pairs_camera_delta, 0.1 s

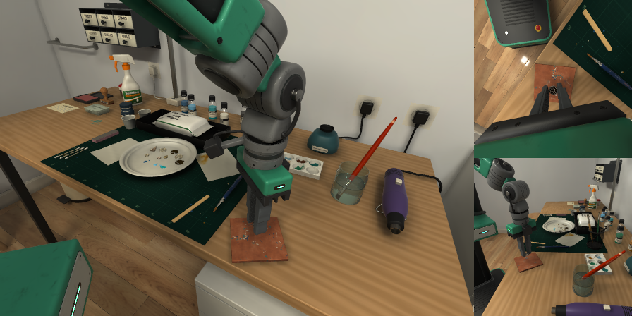R 38 124 463, -3 85 53, -38 -50 78, 20. Camera 405, 2 -85 -53

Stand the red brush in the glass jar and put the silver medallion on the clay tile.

position x=+1 y=+6 z=+4 rotation rx=-0.1 ry=+0.1 rz=+0.0 grip=-2
